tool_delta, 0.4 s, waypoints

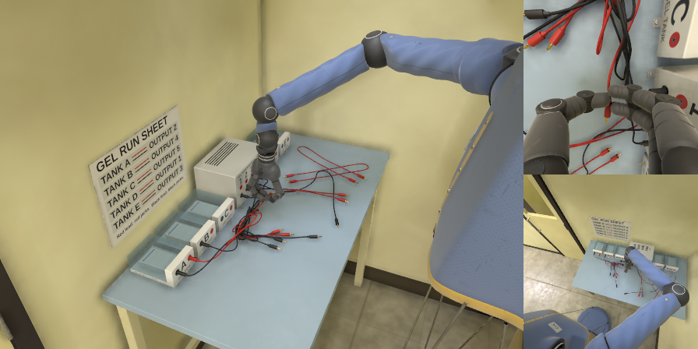R -8 955 1271, -4 100 4, -85 -6 52, 0, tips 0 -12 159, 15 6 159, -15 11 160. Base. Camera 1016, -1 55 83, 100 2 0

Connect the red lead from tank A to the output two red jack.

R483499477501502429500t500506497i500497498m500495498 B500500500
